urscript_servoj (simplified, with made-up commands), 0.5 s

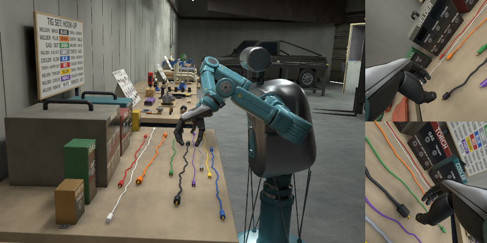R joints 136 15 -120 127 65 -82 108, 484 -91 879, 8 -26 -96, 100 2 8, 35, tips 15 21 124, 24 72 126, 6 71 125. L joints 136 101 -93 106 77 -79 2, 451 571 997, 5 21 -98, -100 -2 -5, 35, tips 15 -22 124, 24 -72 126, 6 -72 125. Torso joints 172. Base. Camera 420 1761 1324, 5 -98 -21, -100 -5 3
right: servoj([2.3740, 0.2663, -2.0956, 2.2161, 1.1405, -1.4238, 1.8890])
right: rq_move(162)
right: set_thumb([0.015, 0.021, 0.124])
right: set_index([0.024, 0.072, 0.126])
right: set_middle([0.006, 0.071, 0.125])
left: servoj([2.3710, 1.7544, -1.6214, 1.8574, 1.3521, -1.3777, 0.0288])
left: rq_move(162)
left: set_thumb([0.015, -0.022, 0.124])
left: set_index([0.024, -0.072, 0.126])
left: set_middle([0.006, -0.072, 0.125])
set_torso([0.172])
set_base([0.000, 0.000, 0.0000])

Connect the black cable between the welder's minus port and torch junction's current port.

right: servoj([2.3733, 0.2691, -2.0971, 2.2162, 1.1390, -1.4214, 1.8867])
right: rq_move(161)
right: set_thumb([0.015, 0.021, 0.125])
right: set_index([0.024, 0.071, 0.125])
right: set_middle([0.006, 0.072, 0.125])
left: servoj([2.3112, 1.7746, -1.8997, 1.6519, 1.3132, -0.9754, -0.1253])
left: set_thumb([0.015, -0.021, 0.124])
left: set_index([0.024, -0.071, 0.125])
left: set_middle([0.006, -0.071, 0.125])
